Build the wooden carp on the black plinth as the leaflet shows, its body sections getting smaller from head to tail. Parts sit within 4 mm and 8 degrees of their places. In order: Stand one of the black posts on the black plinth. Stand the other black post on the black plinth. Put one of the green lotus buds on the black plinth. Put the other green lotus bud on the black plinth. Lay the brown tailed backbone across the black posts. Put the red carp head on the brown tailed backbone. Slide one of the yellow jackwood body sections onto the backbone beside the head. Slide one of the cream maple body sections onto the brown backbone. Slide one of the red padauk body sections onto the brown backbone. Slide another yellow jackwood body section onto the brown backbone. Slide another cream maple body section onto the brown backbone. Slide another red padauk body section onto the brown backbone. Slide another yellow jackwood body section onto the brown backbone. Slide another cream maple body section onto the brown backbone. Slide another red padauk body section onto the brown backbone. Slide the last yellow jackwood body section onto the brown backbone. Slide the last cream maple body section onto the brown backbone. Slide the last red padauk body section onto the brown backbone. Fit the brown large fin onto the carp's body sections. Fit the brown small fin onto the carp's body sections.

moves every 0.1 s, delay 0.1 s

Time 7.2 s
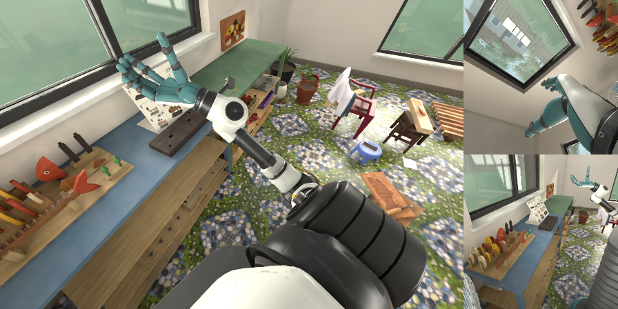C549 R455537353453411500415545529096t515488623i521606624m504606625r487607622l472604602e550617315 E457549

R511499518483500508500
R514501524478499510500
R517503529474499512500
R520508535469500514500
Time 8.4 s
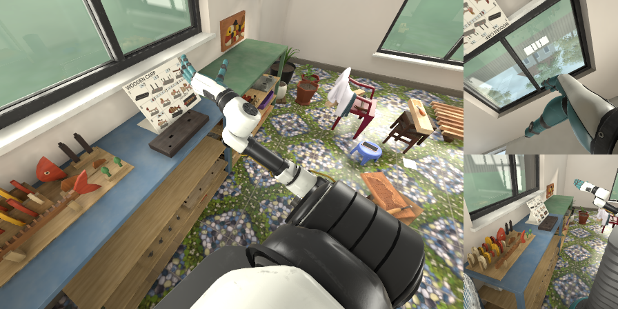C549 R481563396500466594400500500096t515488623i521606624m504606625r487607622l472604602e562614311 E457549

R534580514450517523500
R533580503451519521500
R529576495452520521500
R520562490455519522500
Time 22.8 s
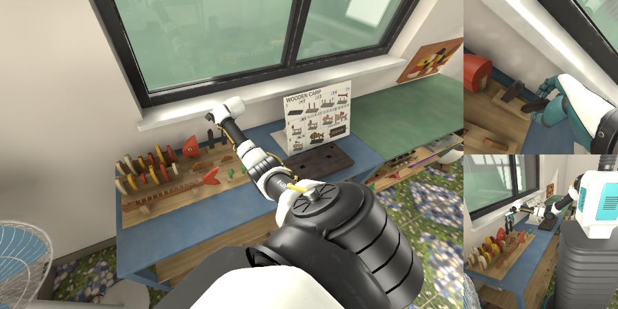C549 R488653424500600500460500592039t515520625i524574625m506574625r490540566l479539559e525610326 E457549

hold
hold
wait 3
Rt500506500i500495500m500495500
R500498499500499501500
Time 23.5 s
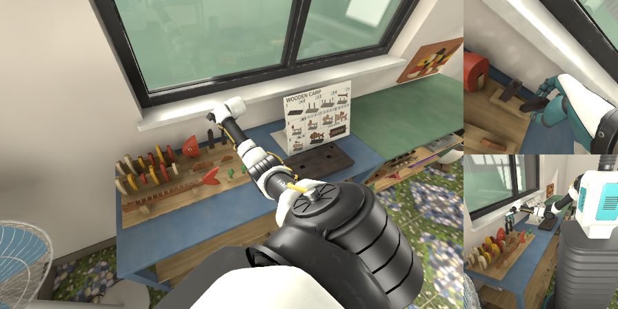C549 R489653424500600500461500592039t515520625i524574625m506574625r490540566l479539559e525610326 E457549

Rt500506500i500495500m500495500
Rt500505500i500495500m500495500
Rt500505500i500495500m500495500
R500497498t500505500i500495500m500495500
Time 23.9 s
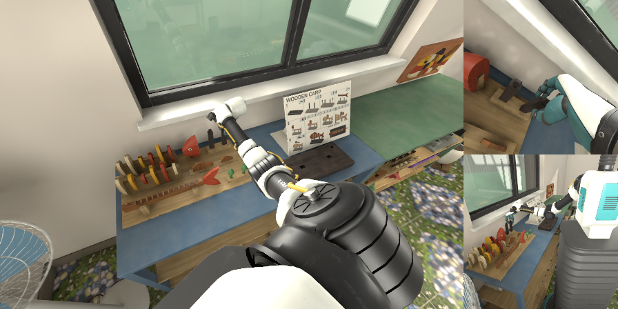C549 R489653424499600500460500592026t515527625i524568625m506568626r490540566l479539559e525609327 E457549

Rt500505500i500495500m500495500
Rt500505500i500495500m500495500
Rt500505500i500495500m500494500
Rt500500499i499500500m500494500
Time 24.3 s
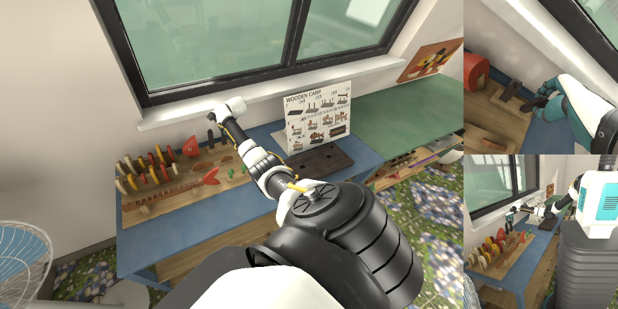C549 R489653424499600500460500592014t515532625i524562625m506561626r490540566l479539559e525609326 E457549

Rt500505498i499498499m500498498
Rt501510497i499497499m500498498r500501498l500500498
Rt501513497i499495499m500498498r500500497l501500497
Rm500496498
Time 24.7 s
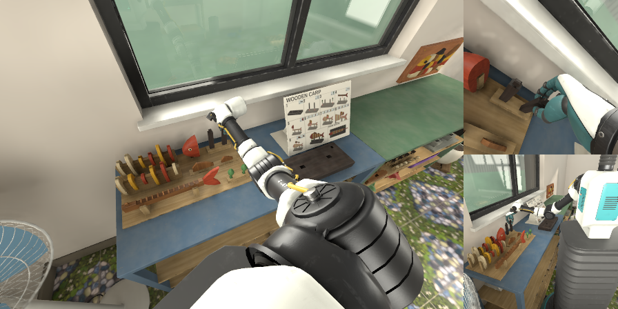C549 R489653424499600500460500592013t515532624i524560625m506560625r490540565l479539559e525609326 E457549

Rt500510497i499494498m500495498r500500497l501501497
Rr500500497
Rl500500498
Rt501510497l501499499
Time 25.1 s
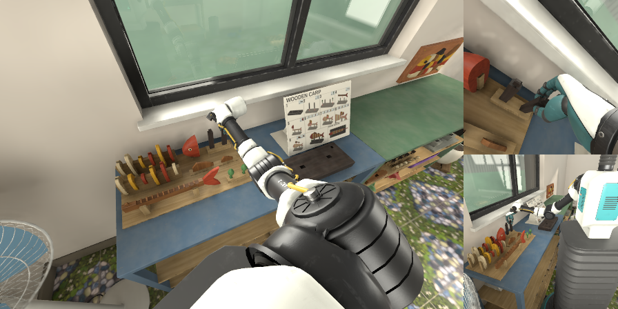C549 R489653424499600500460500592012t515534624i523560625m507560625r491540561l479540555e525610326 E457549

hold
Rl501499500
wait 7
R500490498
R501482498
R501475497
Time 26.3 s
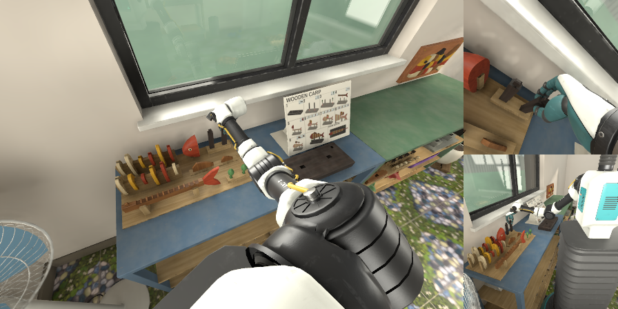C549 R489653424499600500460500592012t515533624i523560625m507560625r491540560l480539554e526609326 E457549

R503473494
R507469486
R515468479500499500500
R528475479500495500500
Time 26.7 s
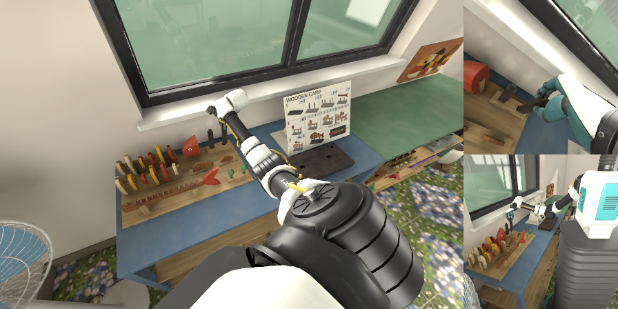C549 R490643422499600500460500592012t515533624i523560625m507560625r491540560l480539554e530609327 E457549

R541486484500490500500
R550494490500487500500
R552497491500485500500
R550497491500484500500
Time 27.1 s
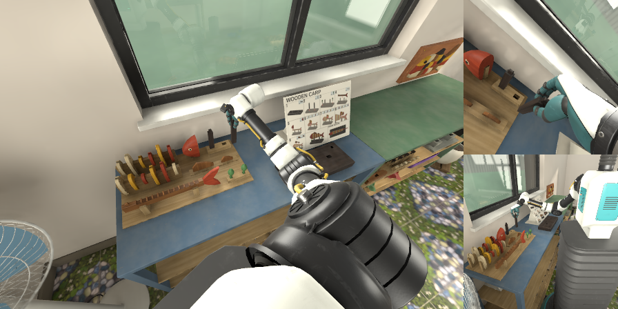C549 R503637417500600501451499587012t515533624i523560625m507560625r491540560l480539554e551607325 E457549

R544497490499485500500
R533496491499488501500
R523497493500491501500
R512497495
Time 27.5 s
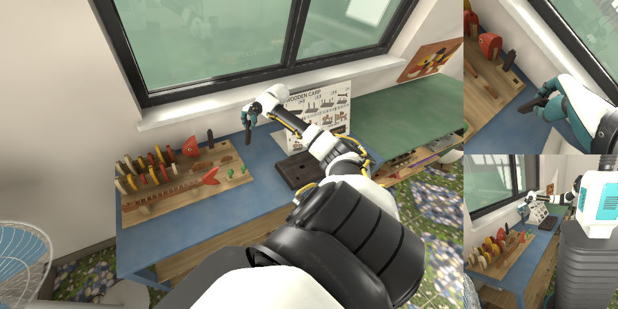C549 R520637413500600500435500576012t515533624i523560625m507560625r491540560l480539554e573591324 E457549

hold
hold
hold
R500499499
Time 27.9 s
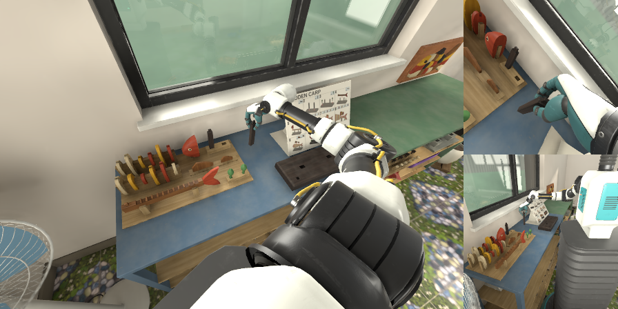C549 R523637412499600500432499573012t515533624i523560625m507560625r491540560l480539554e578585324 E457549

B499499498
B496495492
B492489484
R502498499500500500500 B487484475
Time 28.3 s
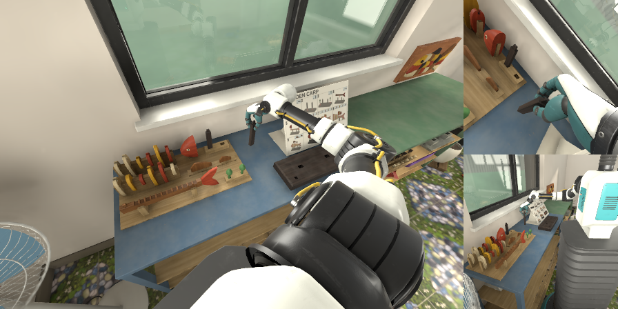C549 R524637413500600500432499573012t515533624i523560625m507560625r491540560l480539554e578585324 E457549

B483479467
B480475461
B477472457
B475470453
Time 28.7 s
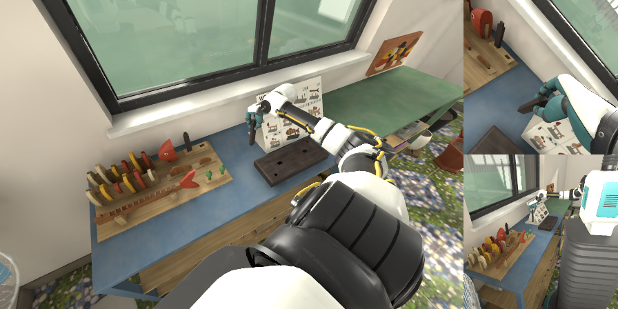C549 R524637413500600500432500573012t515533624i523560625m507560625r491540560l480539554e575585325 E457549

R499497497 B475470453
B476471453
B477473456
B479475460
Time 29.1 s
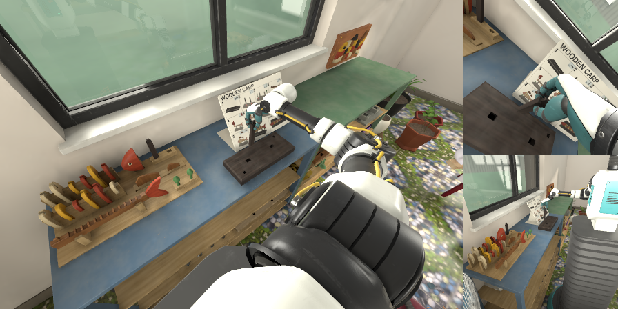C549 R523637412499600500432499573012t515533624i523560625m507560625r491540560l480539554e574585325 E457549

B483478466
B487483473
B491488482
B495494491
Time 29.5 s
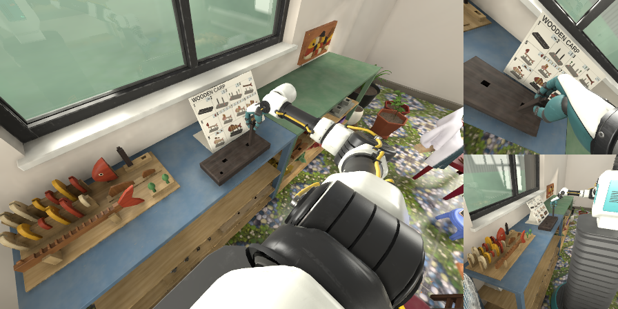C549 R522637412499600500432499573012t515533624i523560625m507560625r491540560l480539554e575585324 E457549

hold
hold
hold
hold
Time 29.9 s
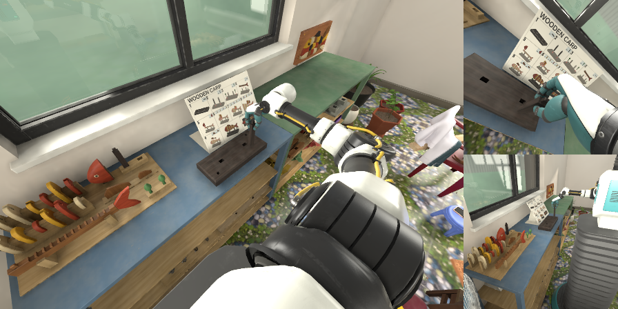C549 R523637412499600500432499573012t515533624i523560625m507560625r491540560l480539554e578585324 E457549

hold
hold
hold
hold
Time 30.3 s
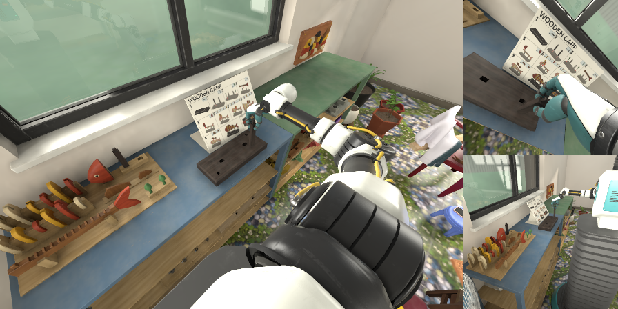C549 R523637413499600500432499573012t515533624i523560625m507560625r491540560l480539554e578585324 E457549

R493499505
R488500512500499500500
R482504518
R480507518500499500500
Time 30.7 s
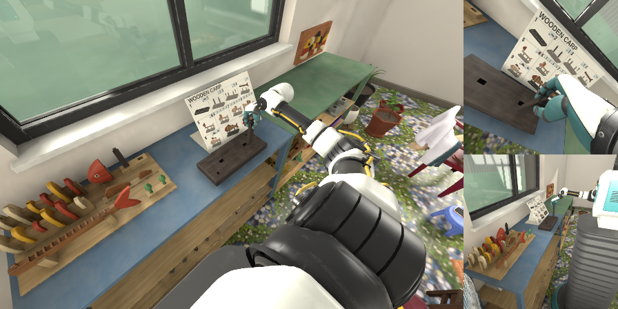C549 R520637416499600500432499573012t515533624i523560625m507560625r491540560l480539554e573590325 E457549

R483511513500499500500
R491512505
R498508500
hold
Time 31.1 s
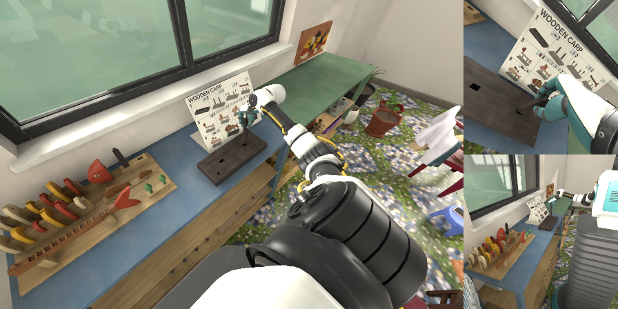C549 R516642420499600499431500572012t515533624i523560625m507560625r491540560l480539554e560598328 E457549

R501499499
R500498499
hold
hold
hold
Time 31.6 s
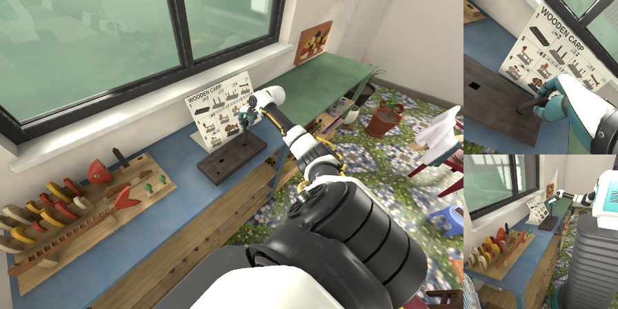C549 R516643420499600500431499572012t515533624i523560625m507560625r491540560l480539554e559599328 E457549

hold
R500499498
R500502498
R500505499
R500507499
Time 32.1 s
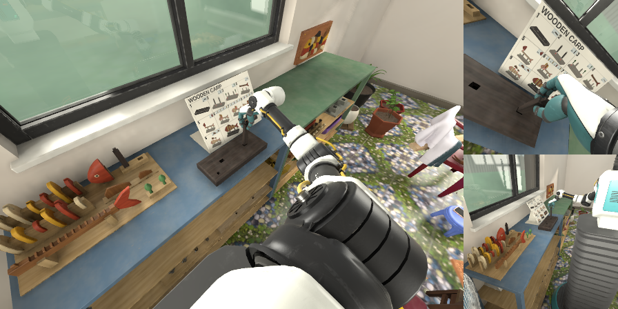C549 R516644420499600500431499572012t515533624i523560625m507560625r491540560l480539554e559599328 E457549

R500510499
R500514498
R499516498
R499515498500501500500
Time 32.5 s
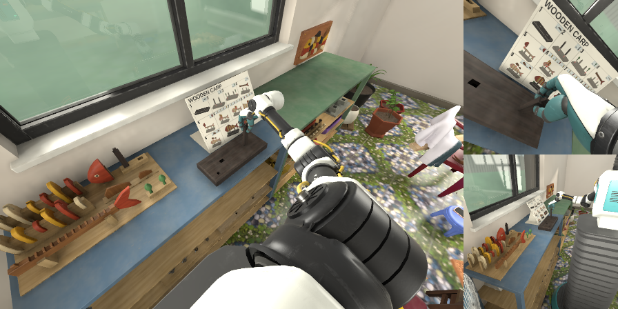C549 R516649420499600500431499572012t515533624i523560625m507560625r491540560l480539554e557601327 E457549

R499509498
R500503499
hold
hold
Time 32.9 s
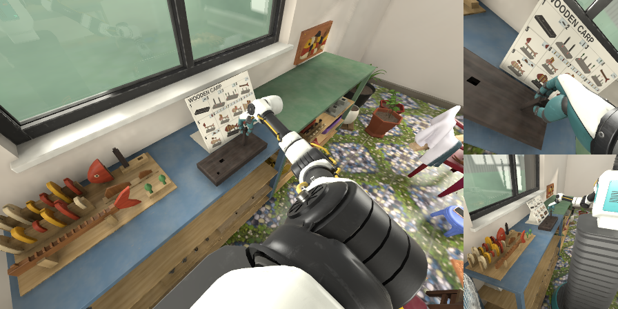C549 R516652420499600500432500573012t515533624i523560625m507560625r491540560l480539554e556603326 E457549

hold
Rt501508498i499496499m500496499
R500497498t500503500i500499500m500499500
R500496498t500499500i500501500m500501500
R500494498t500497500i500503500m500503500
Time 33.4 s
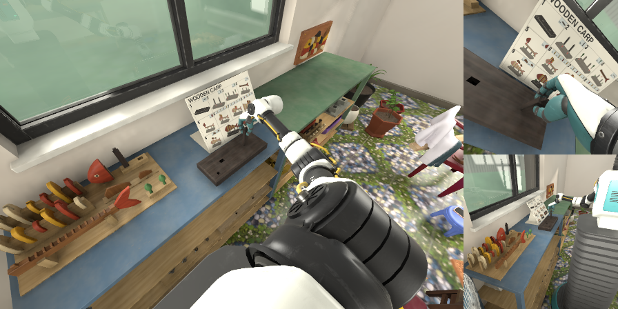C549 R516652420499600500432500573013t515533625i524561626m507561626r491540560l480539554e555603327 E457549

R500487498t500495499i500505499m500505499
R499479498t500487499i500513499m500513499r500500502l500500502
R497471498t500489500i500510500m500511500l500500503
R492470498501501500500
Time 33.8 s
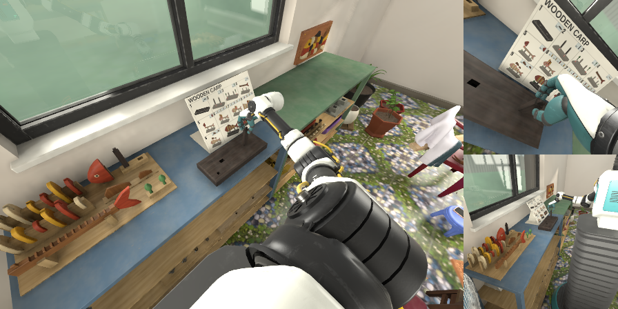C549 R516647420499600500432499573031t515524624i524570625m507570625r491539561l479539555e557601327 E457549

R479476497503505502500m499501500r499500502l500500503
R464487495504508503500l500500502
R457495493505510503500r500500502
R458497494505510502500r500500502l500500501
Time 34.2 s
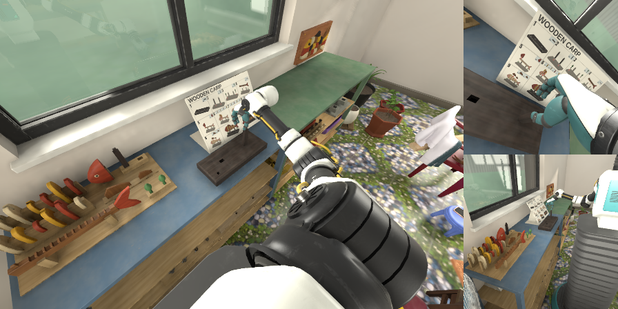C549 R507640419497600504437495577039t515519624i523573625m506574625r490539564l479539559e556602327 E457549

R466498495504508502500
R475498497503505502500r500501501
R487499498502503501500r500501501
hold
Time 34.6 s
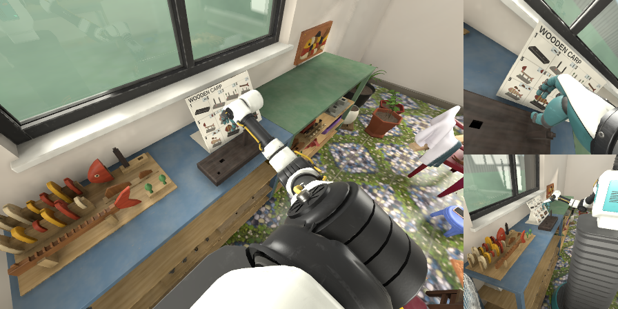C549 R495640418495599509445490583039t515519624i523573625m506574625r490540565l479539559e547609324 E457549

hold
R500498498
hold
B502503504
B507510516
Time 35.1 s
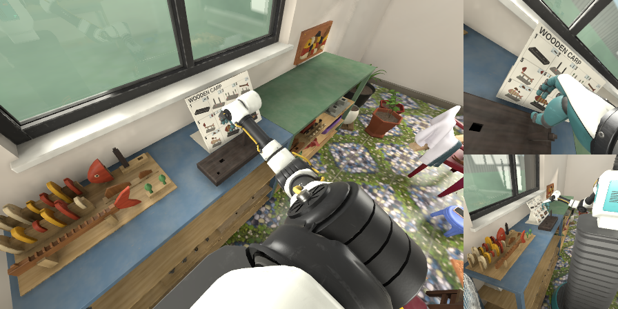C549 R495640418495599509445489583039t515519624i523573625m506574625r490540566l479539559e545610323 E457549

B513521533
B519532549
B524540560
B527545568
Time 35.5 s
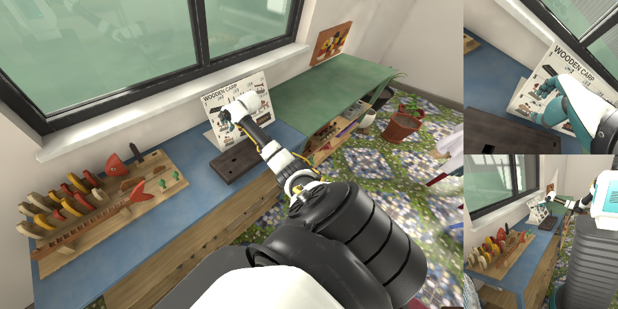C549 R493640418494599509445489583039t515519624i523573625m506574625r490540566l479539559e542610323 E457549

B526546569
B524542565
B521535555
B516526541
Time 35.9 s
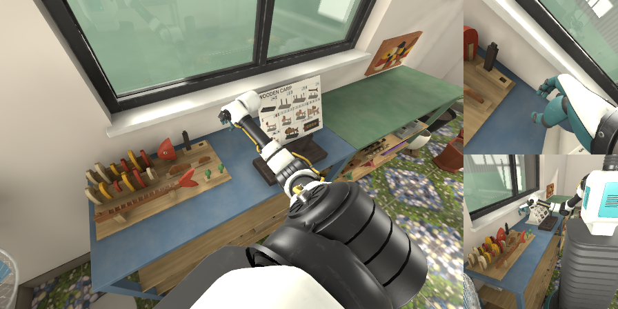C549 R495640418495599509445490583039t515519624i523573625m506574625r490540566l479539559e547610323 E457549

B509515523
hold
hold
hold
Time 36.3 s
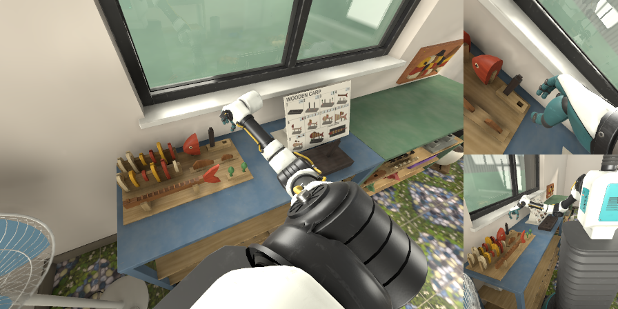C549 R496640418495599509445490583039t515519624i523573625m506574625r490540566l479539559e549610324 E457549

hold
hold
hold
hold
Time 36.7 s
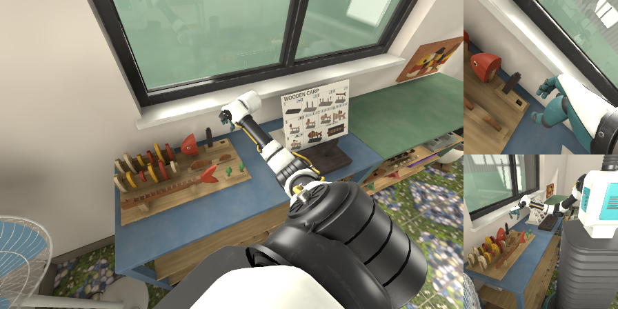C549 R494640418495599509445489583039t515519624i523573625m506574625r490540566l479539559e545610323 E457549

hold
hold
hold
hold
